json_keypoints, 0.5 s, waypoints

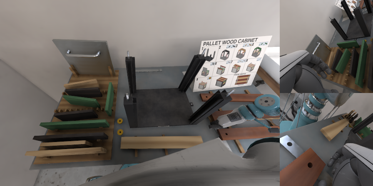R 211 -452 0, 2 -4 -100, 13 99 -3, 23, tips 16 21 107, 17 73 107, 6 43 73. L 402 437 341, 1 0 -100, -64 77 0, 37, tips 15 -21 124, 24 -73 126, 6 -73 125. Base. Head -16 56. Camera 166 -20 553, 54 -15 -82, -27 -96 0
{"right": {"points": [209.4, -447.7, 119.7, 208.6, -473.0, 0.4, 214.2, -430.9, -0.9], "thumb": [16.1, 20.7, 106.6], "index": [16.5, 73.1, 107.4], "middle": [6.3, 43.4, 72.7]}, "left": {"points": [401.3, 437.0, 460.7, 383.6, 459.2, 340.6, 420.4, 415.2, 340.8], "thumb": [15.4, -20.7, 124.3], "index": [24.1, -72.9, 125.5], "middle": [6.4, -73.4, 125.2]}, "base": [0.0, 0.0, 0.000], "head": [-0.276, 0.969]}

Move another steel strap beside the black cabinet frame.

{"right": {"points": [250.8, -452.9, 210.4, 240.2, -497.8, 92.0, 264.6, -417.5, 89.1], "thumb": [16.2, -8.3, 124.6], "index": [14.8, 99.8, 125.4], "middle": [6.3, 43.7, 74.4]}, "left": {"points": [400.7, 436.8, 460.8, 383.3, 459.4, 340.7, 420.4, 415.3, 340.8], "thumb": [15.5, -20.5, 124.3], "index": [24.0, -73.0, 125.5], "middle": [6.5, -73.4, 125.1]}, "base": [-0.1, -0.6, 0.000], "head": [-0.274, 0.969]}
